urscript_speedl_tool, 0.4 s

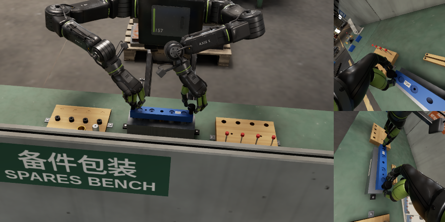R -90 929 1052, -1 100 0, 88 0 -48, 31, tips 15 24 124, 24 70 126, 6 70 125, -10 40 66, -21 39 60. L 130 931 1036, 0 100 1, -81 -1 58, 31, tips 15 -24 124, 24 -70 126, 7 -70 126, -10 -40 65, -21 -39 60. Base. Camera 1869, 3 68 73, 100 -4 0

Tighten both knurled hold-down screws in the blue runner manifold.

speedl(in_tool([0.000, -0.002, 0.000, -0.01, 0.01, -1.54]), a=5) # right
rq_move(174) # right
set_thumb([0.000, 0.000, 0.000]) # right
set_index([0.000, 0.000, 0.000]) # right
set_middle([0.000, 0.000, 0.000]) # right
set_ring([0.000, 0.000, 0.000]) # right
set_little([0.000, 0.000, 0.000]) # right
speedl(in_tool([0.002, 0.002, 0.000, 0.00, 0.02, -1.52]), a=5) # left
rq_move(173) # left
set_thumb([0.000, 0.000, 0.000]) # left
set_index([0.000, 0.000, 0.000]) # left
set_middle([0.000, 0.000, 0.000]) # left
set_ring([0.000, 0.000, 0.002]) # left
set_little([0.000, 0.000, 0.000]) # left
set_base([0.000, 0.000, 0.000])
